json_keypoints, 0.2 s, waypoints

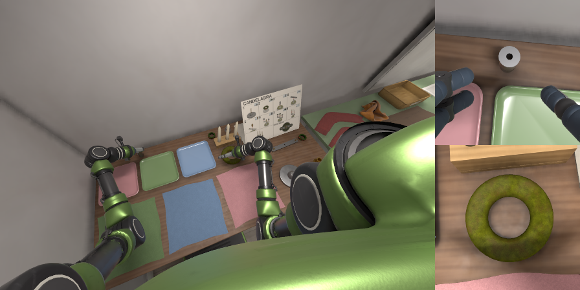R 486 -270 92, 47 0 -88, 0 -100 0, 126, tips 0 -90 136, 12 89 138, -12 89 137. L 664 267 122, 50 0 -87, 0 -100 0, 61, tips 0 40 145, 12 -39 147, -12 -39 147. Base. Head -20 58. Camera 98 -24 899, 50 -18 -85, -34 -94 0
{"right": {"points": [430.1, -270.2, 198.0, 486.1, -197.1, 91.9, 486.4, -343.2, 91.9], "thumb": [0.0, -89.5, 136.2], "index": [11.5, 88.8, 137.6], "middle": [-11.5, 89.0, 137.2]}, "left": {"points": [604.0, 267.2, 225.9, 663.9, 226.4, 122.0, 663.6, 307.9, 121.8], "thumb": [0.0, 39.9, 145.5], "index": [11.5, -38.7, 146.5], "middle": [-11.5, -38.7, 146.5]}, "base": [0.0, 0.0, 0.000], "head": [-0.350, 1.013]}

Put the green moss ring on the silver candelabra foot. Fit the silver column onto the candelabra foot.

{"right": {"points": [431.5, -270.4, 194.4, 487.5, -197.2, 88.3, 487.7, -343.3, 88.3], "thumb": [0.0, -89.6, 136.4], "index": [11.5, 89.1, 137.4], "middle": [-11.5, 89.2, 137.5]}, "left": {"points": [607.0, 267.0, 221.6, 666.9, 226.0, 117.6, 666.6, 307.9, 117.4], "thumb": [0.0, 40.0, 145.9], "index": [11.5, -38.5, 146.4], "middle": [-11.5, -38.5, 146.4]}, "base": [0.1, 0.1, 0.000], "head": [-0.352, 1.013]}
